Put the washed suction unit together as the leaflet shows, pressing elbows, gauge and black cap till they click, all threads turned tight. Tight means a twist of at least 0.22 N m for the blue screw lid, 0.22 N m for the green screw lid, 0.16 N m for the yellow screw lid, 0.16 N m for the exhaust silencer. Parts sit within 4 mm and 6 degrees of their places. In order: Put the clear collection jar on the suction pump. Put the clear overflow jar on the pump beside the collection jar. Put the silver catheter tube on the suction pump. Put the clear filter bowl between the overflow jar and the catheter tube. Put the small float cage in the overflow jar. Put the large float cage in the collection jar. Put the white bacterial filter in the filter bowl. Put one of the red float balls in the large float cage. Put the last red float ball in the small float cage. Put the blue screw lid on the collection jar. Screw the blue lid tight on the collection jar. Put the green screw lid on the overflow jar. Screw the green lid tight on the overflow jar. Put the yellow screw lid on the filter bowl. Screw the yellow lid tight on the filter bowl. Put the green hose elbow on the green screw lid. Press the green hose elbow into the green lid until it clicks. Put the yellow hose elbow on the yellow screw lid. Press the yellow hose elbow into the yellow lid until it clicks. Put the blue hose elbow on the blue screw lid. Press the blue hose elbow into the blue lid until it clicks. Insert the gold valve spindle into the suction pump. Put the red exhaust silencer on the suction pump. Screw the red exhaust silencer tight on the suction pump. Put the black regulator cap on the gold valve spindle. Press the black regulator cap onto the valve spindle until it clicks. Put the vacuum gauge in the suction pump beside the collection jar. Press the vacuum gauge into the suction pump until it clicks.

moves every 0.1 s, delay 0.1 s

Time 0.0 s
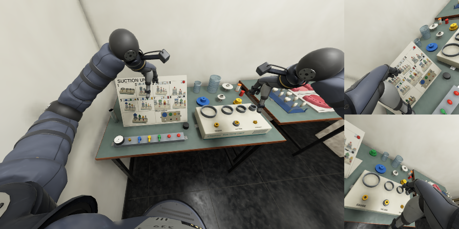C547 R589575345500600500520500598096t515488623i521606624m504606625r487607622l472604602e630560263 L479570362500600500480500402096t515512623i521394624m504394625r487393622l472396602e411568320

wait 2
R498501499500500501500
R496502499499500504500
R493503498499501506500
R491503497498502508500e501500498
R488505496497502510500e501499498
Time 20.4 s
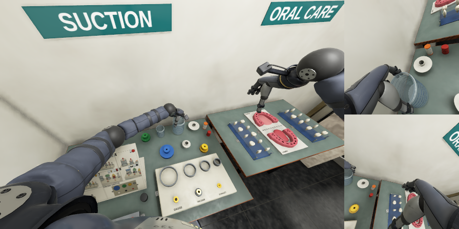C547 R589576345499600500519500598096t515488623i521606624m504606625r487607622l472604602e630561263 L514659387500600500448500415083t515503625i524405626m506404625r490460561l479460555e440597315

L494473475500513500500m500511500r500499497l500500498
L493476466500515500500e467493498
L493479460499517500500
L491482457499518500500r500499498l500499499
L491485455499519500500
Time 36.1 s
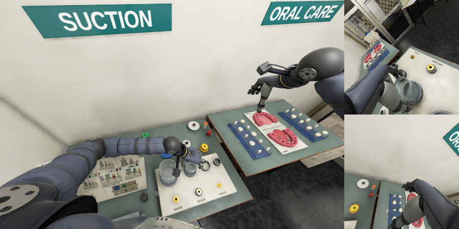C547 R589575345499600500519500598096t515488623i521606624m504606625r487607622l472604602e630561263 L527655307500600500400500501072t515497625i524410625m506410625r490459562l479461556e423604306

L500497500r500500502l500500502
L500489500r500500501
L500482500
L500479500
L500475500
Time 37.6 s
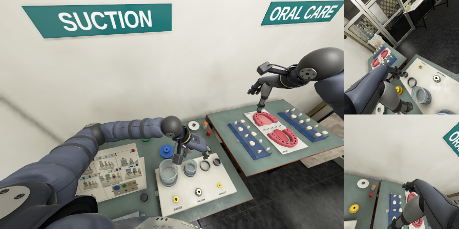C547 R589575345499600500519500598096t515488623i521606624m504606625r487607622l472604602e630561263 L527623307500600500400500501073t515497625i524410625m506410625r490460566l479461559e426593315

B499500502
B494500509
B486500522
R499499498 L499500498 B478499539
R497498497 B471498555
L496499497 B464497566
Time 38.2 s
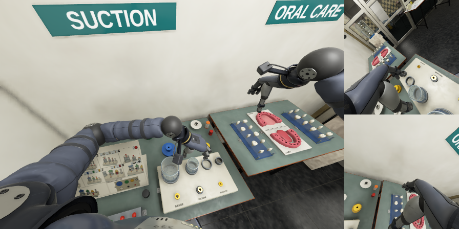C547 R589576345499600500519500598096t515488623i521606624m504606625r487607622l472604602e629561262 L527624306500600499400500501073t515497625i524410625m506410625r490460566l479461559e425593314

R496498499 B458496574
B454496580
R500499498 L500499499 B452495583
B451495584
B451494582
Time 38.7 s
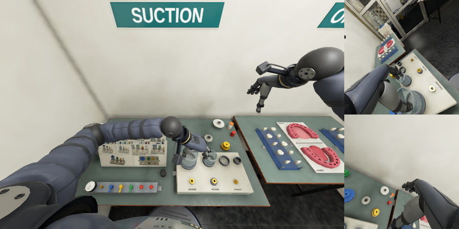C547 R589575345499600500519500598096t515488623i521606624m504606625r487607622l472604602e630561263 L527624306500600500400500501073t515497625i524410625m506410625r490460566l479461559e426593315

B452495578
B455495571
B459495562
B465496553
B471497540
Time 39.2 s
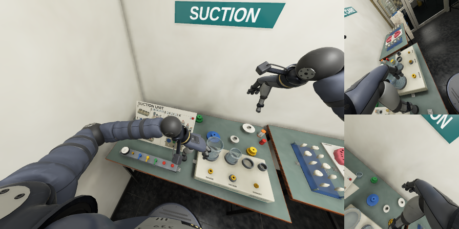C547 R589575346500600500519500598096t515488623i521606624m504606625r487607622l472604602e630561264 L527623307500600500400500501073t515497625i524410625m506410625r490460566l479461559e426593315

R503501501 L502501501 B479497528
B487498516
R503502501 L503501501
hold
hold
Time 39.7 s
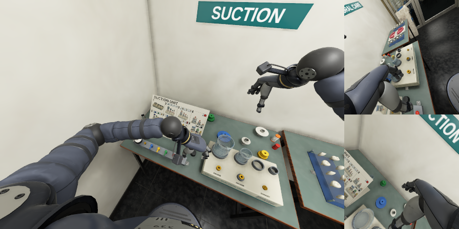C547 R589575345500600500519500598096t515488623i521606624m504606625r487607622l472604602e630561264 L527623307500600500400500501073t515497625i524410625m506410625r490460566l479461559e426593316

R500500501 L500500501
hold
hold
hold
hold
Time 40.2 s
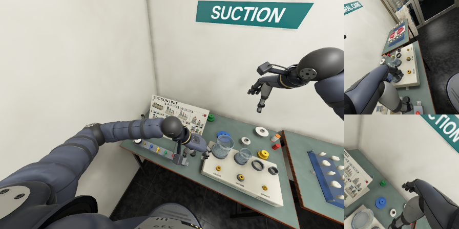C547 R589575345500600500519500598096t515488623i521606624m504606625r487607622l472604602e630561263 L527623307500600500400500501073t515497625i524410625m506410625r490460566l479461559e426593315

L499501502500499500500i500501500m500501500 B500500500
L493502508500496500500t500491500i500509500m500509500
L485504517500492500500t500489500i500512500m500512500
L476507527500486500500t500489500i500511500m500511500
L470509534500482500500t500497500i500505500m500505500
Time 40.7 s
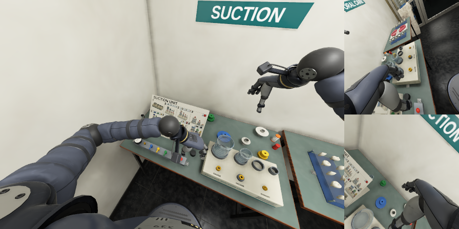C547 R589575345499600500519500598096t515488623i521606624m504606625r487607622l472604602e630561263 L524624310500600500400500495058t515491625i524417625m506417625r490460566l479461559e422593314

L467510538500479500500t500497500i500502500
L466510541500476500500t500501500m500501500
L466511541500475500500t500496499i500503499m500503499r500500499l500499499
L466511540501475500500t500498500i500501500m501500500r500500501l500499500
L466510541501474501500t500493500i500503500m500502500r500500499
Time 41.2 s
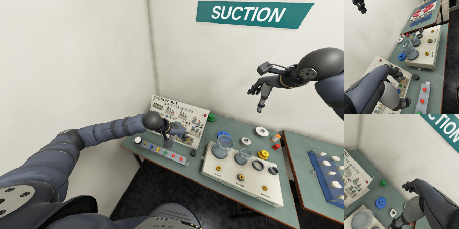C547 R589575345499600500519500598096t515488623i521606624m504606625r487607622l472604602e630561263 L507630331500600499410500456047t515486624i524423625m506423625r490460566l478461559e407592307

L466511541500473501500t499500500i500499500m500499500r500500501
L466511541500472500500m500499500
L466511540500472500500i500498500
L466510540501472500500t500501500
L466510540501472501500e500501499
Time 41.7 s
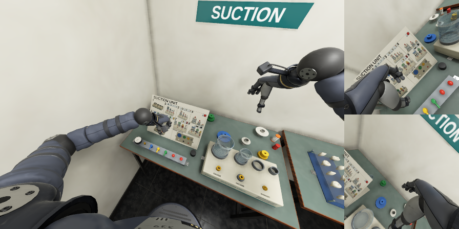C547 R589575345499600500519500598096t515488623i521606624m504606625r487607622l472604602e630561263 L489636353500600499443499418045t515484624i524423625m506423625r490460566l478460559e400593301

L466510541500472501500
L466510541500472500500
L467511540501472500500
L466511540501473501500
L467511540500474501500
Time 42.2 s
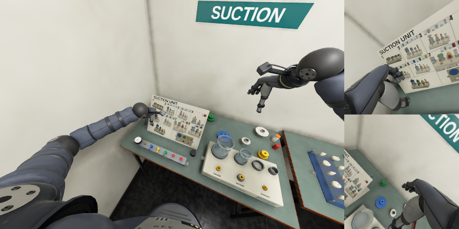C547 R589575345499600500519500598096t515488623i521606624m504606625r487607622l472604602e630561263 L470642375501600499492499400046t515484624i524423625m506423625r490460566l478460559e403595302

L467512541500474501500
L467513541501475500500
L467514539501477500500e522497516
L470515536501479501500
L474517532501482501500
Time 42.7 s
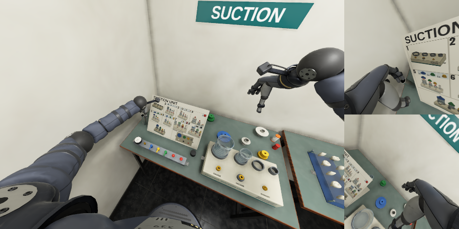C547 R589575345500600500519500598096t515488623i521606624m504606625r487607622l472604602e630561263 L452649397501600499539499408046t515484624i524423625m506423625r490460566l478460559e414596308

L483516523500487500500
L490514513500492500500
L496508506501496501500
hold
hold
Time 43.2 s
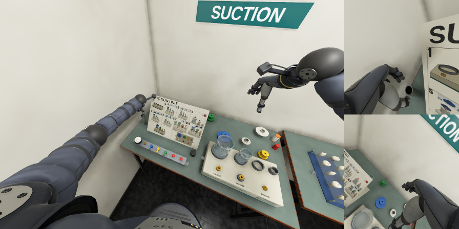C547 R589575345499600500519500598096t515488623i521606624m504606625r487607622l472604602e630561263 L443656408500600499558499419046t515484624i524423625m506423625r490460566l478460559e425594314

hold
hold
hold
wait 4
L502507499
L503515498
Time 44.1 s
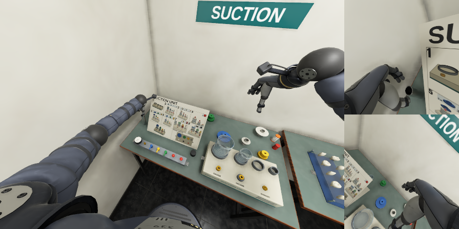C547 R589575345499600500519500598096t515488623i521606624m504606625r487607622l472604602e630561263 L443656408500600500558500418046t515484624i524423625m506423625r490460566l478460559e425594314

L502520498
L500520499
L500518500
L500514500
L500508500
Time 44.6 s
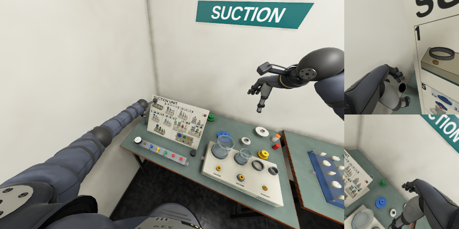C547 R589575345499600500519500598096t515488623i521606624m504606625r487607622l472604602e630561263 L444666407500600500558500418046t515484624i524423625m506423625r490460566l478460559e429597314

hold
hold
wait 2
Lt500496500i500504500m500504500
Lt500495500i500505500m500505500
Lt500495500m500505500
